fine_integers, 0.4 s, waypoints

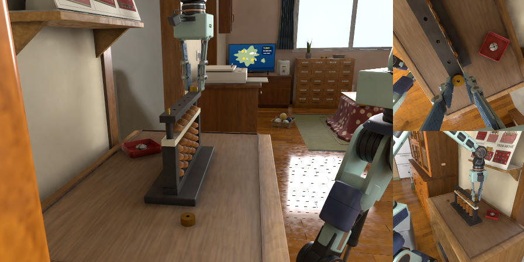R 362 -426 221, 1 0 -100, 58 -81 0, 26. Base. Camera 846 346 339, -51 -81 -27, -84 54 -2
36238,-42624,22103,29898,9630,160,2649,0,0,0

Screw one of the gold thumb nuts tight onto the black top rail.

36276,-42487,22203,31092,-4718,120,3669,-4,-9,1
